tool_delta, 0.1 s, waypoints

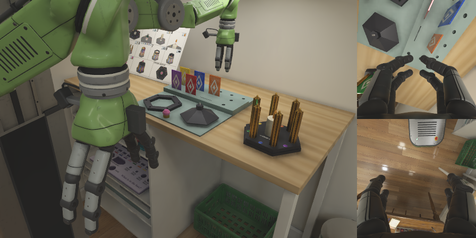R -88 276 319, 0 100 0, 45 0 89, 126, tips 18 -74 147, 18 74 147, -18 74 147, -18 -74 147. L 183 328 1081, 0 100 -1, 29 1 96, 14, tips 18 15 146, 18 -15 146, -18 -15 147, -18 15 147. Base. Camera 501, 0 46 89, 100 -1 0

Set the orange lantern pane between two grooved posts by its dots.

R500500500500500500500 L528541515498501539499t500499500m500500500r500499500 B500500499
